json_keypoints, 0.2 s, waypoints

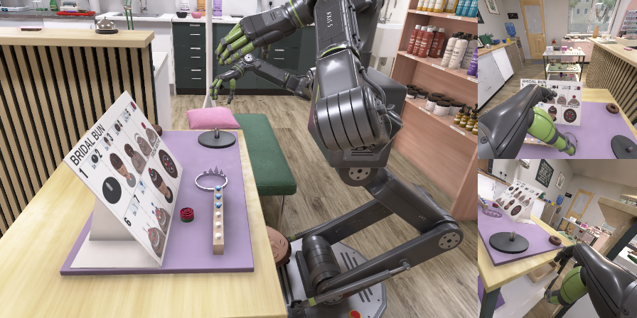R 395 -444 840, 19 42 -89, 79 47 39, 61, tips 15 9 124, 24 84 125, 6 85 126, -10 40 66, -21 39 60. L 357 147 1140, 30 -52 -80, -92 -37 -10, 96, tips 15 12 123, 21 -106 124, 4 -106 125, -13 -107 122, -28 -104 102. Base. Camera 416 930 1285, -7 -88 -47, -100 6 3
{"right": {"points": [372.0, -494.0, 946.8, 363.0, -462.8, 824.5, 426.9, -425.1, 855.9], "thumb": [15.1, 8.8, 124.2], "index": [23.8, 84.0, 125.4], "middle": [5.9, 84.8, 125.6], "ring": [-9.9, 40.5, 65.7], "little": [-21.1, 39.4, 59.8]}, "left": {"points": [320.5, 210.1, 1235.3, 303.3, 125.5, 1133.8, 410.3, 168.8, 1145.9], "thumb": [15.0, 12.0, 123.1], "index": [21.1, -105.7, 124.2], "middle": [4.0, -106.2, 125.3], "ring": [-12.6, -106.9, 121.5], "little": [-28.2, -104.4, 102.2]}, "base": [0.0, 0.0, 0.000]}

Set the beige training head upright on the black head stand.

{"right": {"points": [363.2, -495.6, 929.6, 341.2, -467.5, 808.1, 408.8, -430.2, 831.3], "thumb": [14.9, 9.1, 123.5], "middle": [5.8, 85.0, 125.2], "ring": [-9.9, 40.4, 65.2], "little": [-20.9, 39.5, 60.0]}, "base": [0.0, 0.2, 0.000]}
